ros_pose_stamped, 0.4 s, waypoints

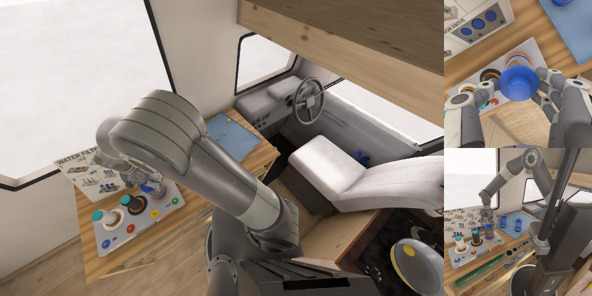R 278 503 196, 0 -1 -100, -5 -100 1, 79, tips 0 -50 176, 30 42 178, 0 52 178, -30 41 178. Base. Camera 10 153 898, 55 -2 -84, -5 -100 0
pose: {position: {x: 0.2779, y: 0.5033, z: 0.1962}, orientation: {x: 1.000, y: -0.023, z: -0.001, w: 0.003}}
gripper: {position: 0.0791}
thumb: {thumb_x: 0.0000, thumb_y: -0.0503, thumb_z: 0.1760}
index: {index_x: 0.0303, index_y: 0.0422, index_z: 0.1782}
middle: {middle_x: 0.0000, middle_y: 0.0521, middle_z: 0.1777}
ring: {ring_x: -0.0303, ring_y: 0.0414, ring_z: 0.1780}
base: {forward: 0.0000, left: 0.0000, turn_left: 0.000}

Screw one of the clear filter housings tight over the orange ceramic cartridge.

pose: {position: {x: 0.2786, y: 0.5040, z: 0.1962}, orientation: {x: 0.979, y: 0.205, z: 0.000, w: 0.003}}
gripper: {position: 0.0917}
thumb: {thumb_x: 0.0000, thumb_y: -0.0583, thumb_z: 0.1760}
index: {index_x: 0.0303, index_y: 0.0517, index_z: 0.1782}
middle: {middle_x: 0.0000, middle_y: 0.0596, middle_z: 0.1777}
ring: {ring_x: -0.0303, ring_y: 0.0519, ring_z: 0.1781}
